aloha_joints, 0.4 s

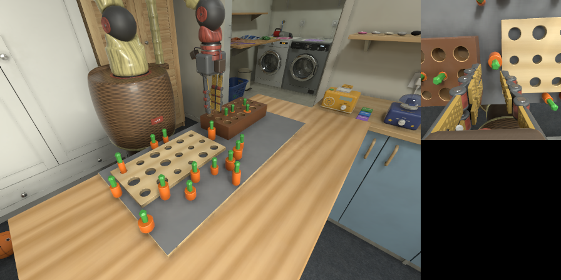R joints -11 -24 83 74 1 46 7, 477 87 146, 0 1 -100, 5 -100 -1, 29. Torso joints 265. Camera 933 -354 419, -61 57 -55, 69 72 -2
[-0.185, -0.419, 1.454, 1.293, 0.014, 0.808, 0.123, 0.22, 0.265]

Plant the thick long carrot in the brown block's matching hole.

[-0.173, -0.399, 1.466, 1.287, -0.004, 0.784, 0.122, 0.22, 0.265]
